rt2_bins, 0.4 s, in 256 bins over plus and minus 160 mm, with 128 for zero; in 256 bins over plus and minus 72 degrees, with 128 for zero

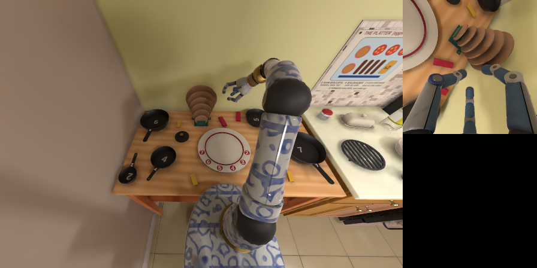R 659 -6 241, 33 53 -78, 90 6 43, 39, tips 0 -15 147, 29 17 146, -30 17 146. Base. Head 0 52. Camera 16 151 703, 62 0 -78, 0 -100 0

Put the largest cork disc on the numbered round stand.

0 194 165 110 148 138 109 183 128 128 128 128 128 128 128 128 128 128 128 128 128 128
